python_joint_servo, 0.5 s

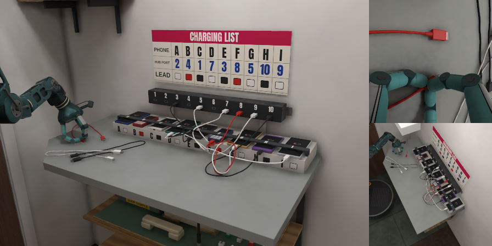R joints -53 15 83 -21 -71 169, 404 259 5, 22 -45 -87, -57 -78 26, 6, tips 0 -15 136, 3 2 133, -14 8 136. Torso joints 756. Base. Camera 146 -1018 491, 46 82 -33, 87 -50 -3
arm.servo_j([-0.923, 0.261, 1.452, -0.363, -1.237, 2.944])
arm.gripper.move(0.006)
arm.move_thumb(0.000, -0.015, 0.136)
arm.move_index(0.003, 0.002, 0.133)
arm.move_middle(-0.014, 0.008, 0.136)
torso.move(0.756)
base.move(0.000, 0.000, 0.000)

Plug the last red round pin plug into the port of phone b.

arm.servo_j([-0.879, 0.234, 1.610, -0.238, -1.319, 2.698])
arm.gripper.move(0.000)
arm.move_thumb(0.000, -0.006, 0.130)
arm.move_index(0.001, 0.001, 0.134)
arm.move_middle(-0.002, -0.001, 0.126)
